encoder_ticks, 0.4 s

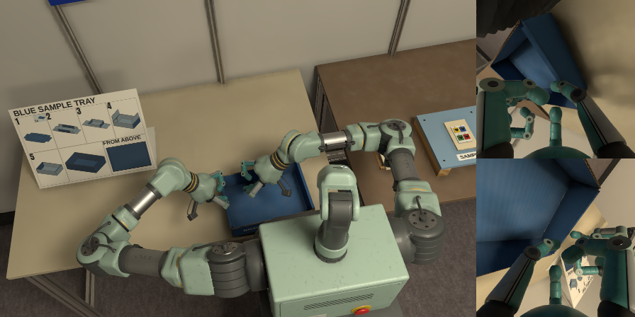R joints 72 17 -85 112 90 -63 18, 392 140 101, -3 67 -74, -3 74 67, 10, tips 0 1 146, 16 9 108, -17 9 108. L joints 48 67 -54 125 118 -81 -15, 377 216 89, 2 -54 -84, -4 84 -54, 10, tips 0 -1 146, 16 -9 108, -17 -9 108. Torso joints 394. Base. Camera -305 171 1335, 55 -1 -84, -15 -99 -8
2862,2246,1085,3322,3074,1326,2249,10,0,1,146,16,9,108,-17,9,108,2593,2810,1432,3469,3392,1122,1879,10,0,-1,146,16,-9,108,-17,-9,108,394,0,0,2048

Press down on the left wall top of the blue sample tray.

2946,2373,1101,3425,3204,1290,2237,10,0,0,146,16,9,108,-17,10,108,2564,2803,1424,3459,3356,1138,1862,1,0,1,147,16,-10,109,-17,-10,109,394,0,0,2048
